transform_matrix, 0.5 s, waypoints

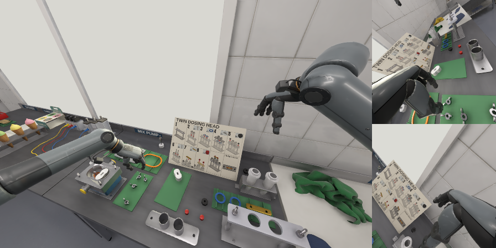R 530 -276 423, 0 0 -100, 100 0 0, 96, tips 17 -13 122, 29 106 123, 6 107 125, -18 107 121. L 528 261 141, -1 0 -100, -27 96 1, 22, tips 17 -20 123, 26 -72 125, 6 -44 75, -13 -40 66. Base. Camera 139 3 659, 83 3 -55, 4 -100 0
right matrix: 0.000 1.000 0.000 0.530 1.000 0.000 0.000 -0.276 0.000 0.000 -1.000 0.423; gripper: 0.096; thumb: 0.017 -0.013 0.122; index: 0.029 0.106 0.123; middle: 0.006 0.107 0.125; ring: -0.018 0.107 0.121
left matrix: -0.962 -0.273 -0.013 0.528 -0.273 0.962 0.002 0.261 0.012 0.005 -1.000 0.141; gripper: 0.022; thumb: 0.017 -0.020 0.123; index: 0.026 -0.072 0.125; middle: 0.006 -0.044 0.075; ring: -0.013 -0.040 0.066
base: 0.000 0.000 0.000

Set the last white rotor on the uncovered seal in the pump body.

right matrix: 0.000 1.000 0.000 0.531 1.000 0.000 0.000 -0.276 0.000 0.000 -1.000 0.423
left matrix: -0.809 -0.588 -0.003 0.576 -0.588 0.809 0.005 0.074 -0.001 0.005 -1.000 0.079; gripper: 0.021
